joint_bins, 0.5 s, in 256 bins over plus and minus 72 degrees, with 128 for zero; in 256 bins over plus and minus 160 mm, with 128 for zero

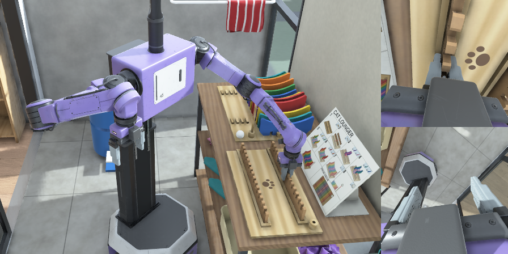R joints 78 101 130 122 -12 -147 85, 329 -429 419, 0 0 -100, 0 -100 0, 94. L joints 61 21 111 49 -88 -93 9, 630 207 56, 1 -2 -100, -70 -71 0, 16. Torso joints 830. Base. Camera 1085 -1085 1244, -50 64 -59, 77 63 4

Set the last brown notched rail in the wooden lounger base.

128 128 128 128 128 128 128 255 129 124 127 121 128 128 126 17 128 128 128 128
